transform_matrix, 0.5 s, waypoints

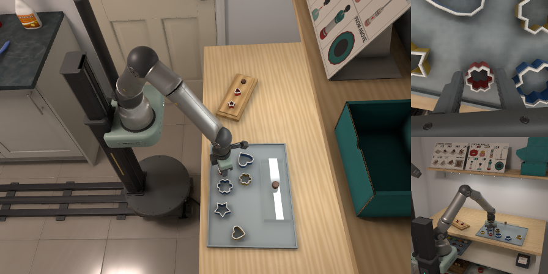R 426 -283 911, 0 0 -100, 31 -95 0, 39. Camera 445 -937 2087, -6 57 -82, 100 1 -7
matrix: 0.949 0.315 0.000 0.426 0.315 -0.949 0.001 -0.283 0.001 -0.001 -1.000 0.911; gripper: 0.039

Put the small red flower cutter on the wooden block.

matrix: 0.949 0.315 0.001 0.428 0.315 -0.949 0.001 -0.279 0.001 -0.001 -1.000 0.926; gripper: 0.000
